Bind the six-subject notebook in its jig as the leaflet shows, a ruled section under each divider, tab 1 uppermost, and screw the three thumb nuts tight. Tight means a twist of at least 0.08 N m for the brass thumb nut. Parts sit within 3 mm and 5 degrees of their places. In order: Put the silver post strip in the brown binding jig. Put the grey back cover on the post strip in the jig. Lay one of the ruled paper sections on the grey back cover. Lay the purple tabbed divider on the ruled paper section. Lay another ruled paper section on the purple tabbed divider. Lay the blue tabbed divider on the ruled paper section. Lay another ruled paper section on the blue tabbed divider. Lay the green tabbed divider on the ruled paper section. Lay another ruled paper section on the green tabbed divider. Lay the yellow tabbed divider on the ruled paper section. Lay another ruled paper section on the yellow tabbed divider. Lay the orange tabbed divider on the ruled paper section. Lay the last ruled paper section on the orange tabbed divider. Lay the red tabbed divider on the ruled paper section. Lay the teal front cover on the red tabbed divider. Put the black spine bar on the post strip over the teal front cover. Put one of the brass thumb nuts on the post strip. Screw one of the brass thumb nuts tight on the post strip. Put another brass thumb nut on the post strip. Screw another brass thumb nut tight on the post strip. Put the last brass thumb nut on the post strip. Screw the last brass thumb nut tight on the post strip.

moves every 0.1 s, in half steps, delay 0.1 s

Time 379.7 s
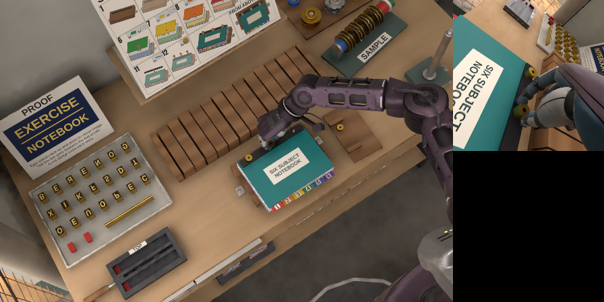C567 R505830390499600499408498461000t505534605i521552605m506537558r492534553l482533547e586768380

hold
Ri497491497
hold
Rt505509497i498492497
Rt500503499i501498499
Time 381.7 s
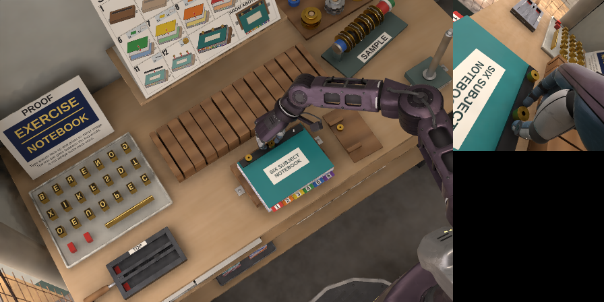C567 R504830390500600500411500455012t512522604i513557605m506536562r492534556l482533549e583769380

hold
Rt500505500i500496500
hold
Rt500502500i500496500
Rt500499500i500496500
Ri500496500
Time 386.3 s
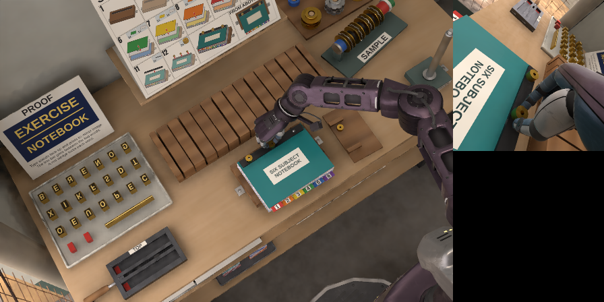C567 R504830390500600500411500455005t513525604i513549605m506537559r492534553l482534547e583769380

Rt501495500
Rt495497500i504503500
Rt489501500i510499500
Rt487506500i513495500
Rt491508500i509493500
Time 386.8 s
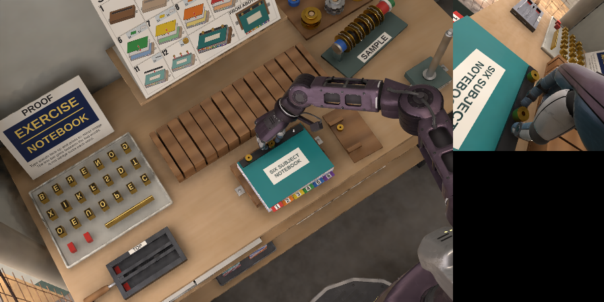C567 R504830390500600500411500455013t511520605i515555606m506538559r492534553l482534547e583769380

Rt498509500i502491499
Rt506511499i495489497
Rt510512498i492487495
Rt511507499i494491497
Rt511506499
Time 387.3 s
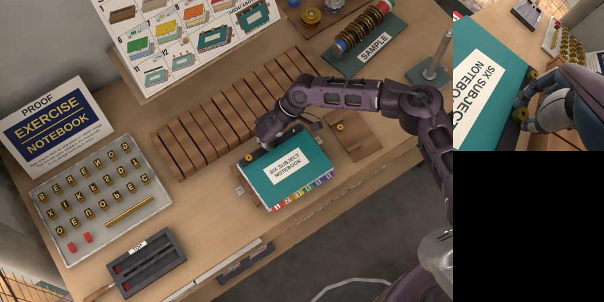C567 R504830390500600500411500455000t503530605i524545605m506538559r492534553l482534547e583769380

Ri496491496
Rt510509497
Rt510510497i495490495
Rt510511496
Rt510512496i496489495
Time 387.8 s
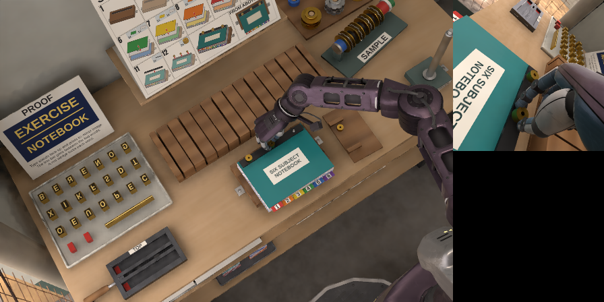C567 R504830390500600500411500455003t507527605i520547606m506538559r492534553l482534547e583769380

hold
hold
Rt506498500i497502500
Rt506495500i497505500
Rt505495500i497506500
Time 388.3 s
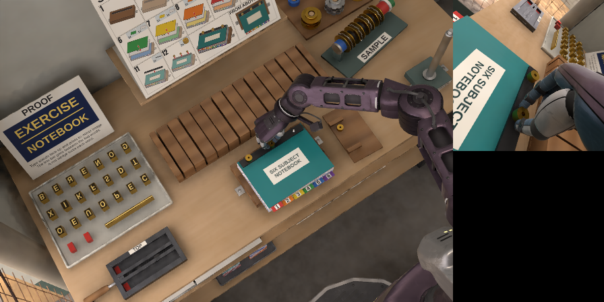C567 R504830390500600500411500455006t509525605i515550606m506538559r492534553l482534547e583769380

Rt499497500i501503500
Rt491500500i507500500
Rt487504500i512496500
Rt488507500i512494500
Rt495508499i506493499
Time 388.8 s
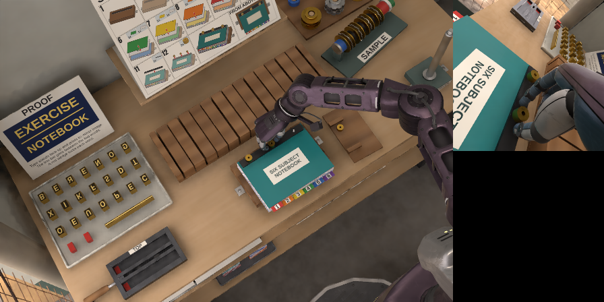C567 R504830390500600500411500455011t506521605i520553606m506538559r492534553l482534547e583769380

Rt504510499i498490498
Rt510512498i493487496
Rt512507499i493490496
hold
Rt511506499
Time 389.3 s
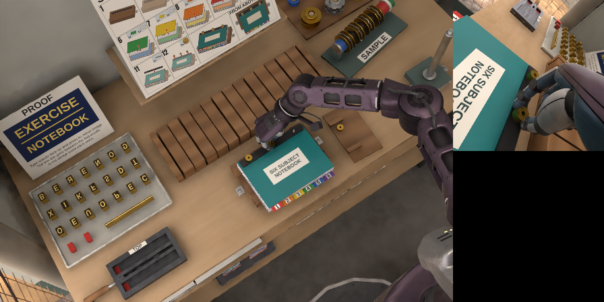C567 R504830390500600500411500455000t503531604i524545605m506538559r492534553l482534547e583769380

Rt511507498i495491496
Rt512508498
Rt513509497i495491495
Ri495490495
Rt512510496
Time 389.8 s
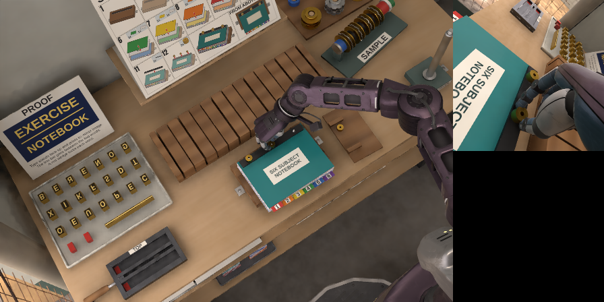C567 R504830390500600500411500455001t505529604i520547605m506538559r492534553l482534547e583769380

hold
Rt508496501i498502500
Rt506493501i499505501
Rt505491501i498507501
Rt502494500i500505500
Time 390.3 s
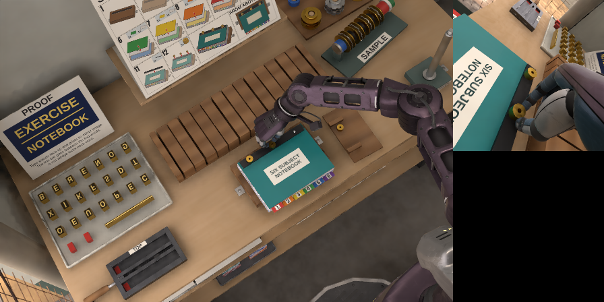C567 R504830390500600500411500455006t511525604i513550605m506538559r492534553l482534547e583769380

Rt494498500i505502500
Rt488502500i510498500
Rt486506500i512494500
Rt492508500i508493499
Rt500509500i501491499
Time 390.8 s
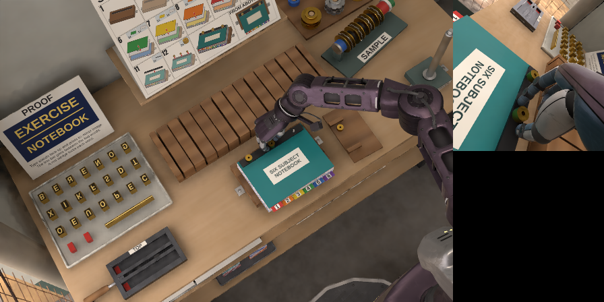C567 R504830390500600500411500455010t503522605i522552606m506538559r492534553l482534547e583769380

Rt508512499i495489497
Rt511512498i493487496
Rt511507499i494491496
hold
Rt511506499
Rt512508498i495491496
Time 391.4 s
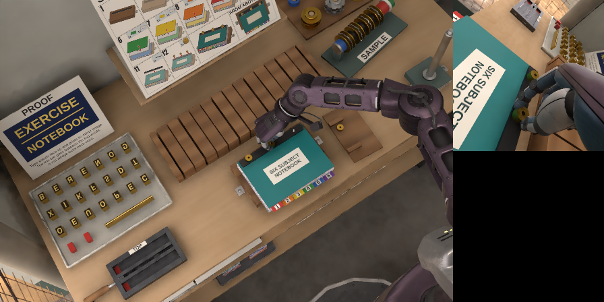C567 R504830390500600500411500455000t503530604i523545605m506538559r492534553l482534547e583769380

Rt513509497i495491495
Ri495491495
Rt514510496i496490495
hold
hold
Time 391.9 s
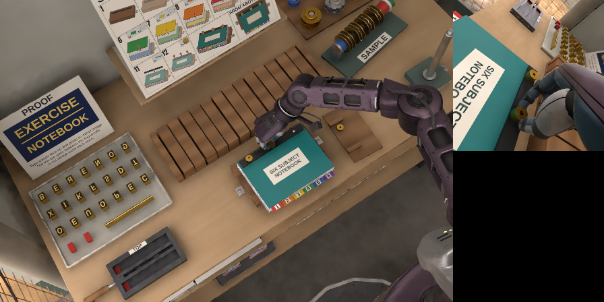C567 R503830390500600500411500455002t506528604i517548605m506538559r492534553l482534547e583769379

Rt507508498i499491497
Rt506499500i499499499
Rt505492501i498507501
Rt506491501
Rt504494501
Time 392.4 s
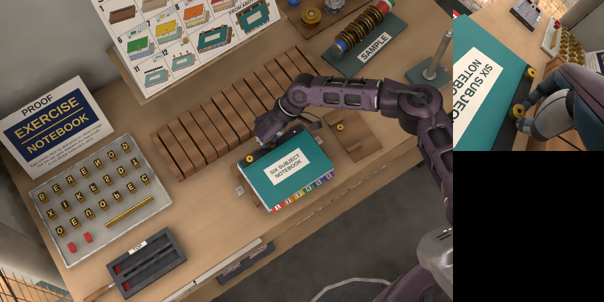C567 R504830390500600500411500455003t510528603i514549605m506538559r492534553l482534547e583769380

Rt500497500i500502500
Rt498499500i501501500
Rt501500500i499500500
Rt500501500i500501500m500500501
Rt499502500i499502500m499500502r500500502l500500501
Ri500502500
R500498497500498500500l500500501
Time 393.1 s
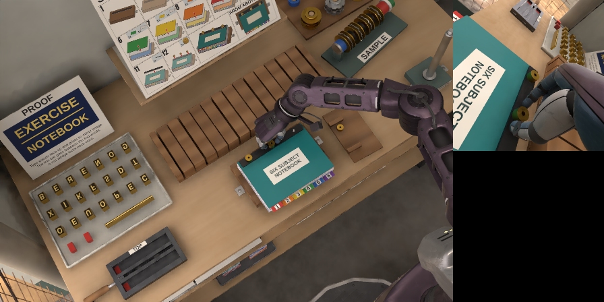C567 R504830390500600500411500455013t513521604i513556606m505537560r492534554l482534548e583769380

R500500497500492500500m500500501r500499501l500500501
R500500497500486500500l500500501
R500500497500482500500m500499501
R500498497500484500500l500499501
hold
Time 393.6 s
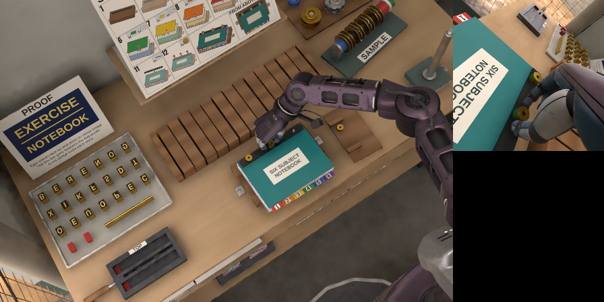C567 R504830390500600500415500447012t513522604i513557606m505537562r492534556l482534549e581770379

R500498497500496500500
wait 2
Rt500502500i500497500
Rt500505500i500494500
hold
Rt500504500i501493500
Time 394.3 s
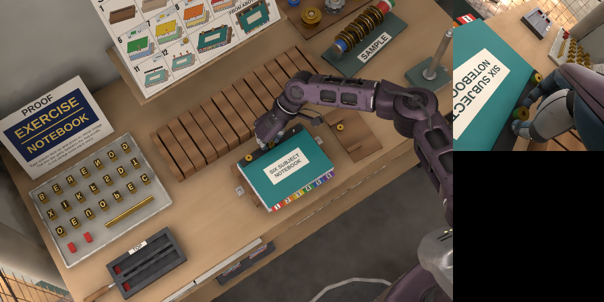C567 R504830390500600500417500445011t513523604i513555606m505537562r492533556l482533550e580770379

Rt500499500
Rt500504499i501494498
R499500498t501510497i502491496m500500498r500500498l500500498
Rt501514496i502488495m500500497l501500498
Rr500500497
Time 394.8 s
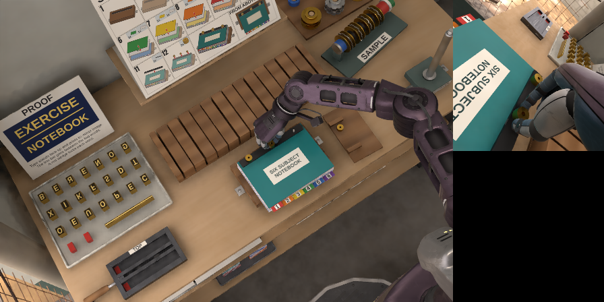C567 R504830390500600500417500445006t513525605i513550606m505537562r492533555l482533549e580770379

Rm500500497l501501498
Rr500500498
Rm500500497r500500498l500500498
hold
Rm500500497r499500498l500500498
hold
Rt502512496m500500498r500500498l500501498
hold
